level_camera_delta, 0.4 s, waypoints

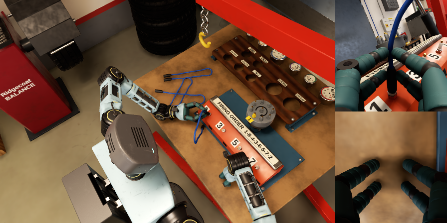R 139 1199 333, -1 100 0, 93 1 36, 30, tips 18 -23 131, 19 23 131, -19 23 131, -19 -23 131. L 32 1087 620, 93 -28 -23, -11 37 -92, 2, tips 18 8 131, 19 -11 132, -19 -12 131, -19 13 131. Base. Camera 1215, -11 86 50, 99 12 0

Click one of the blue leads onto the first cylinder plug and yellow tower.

R498500499500500500501t500500500i500500500m500500500r500500500 L480463488499505484498t500465473i500547455m500546459r500455461 B500500500
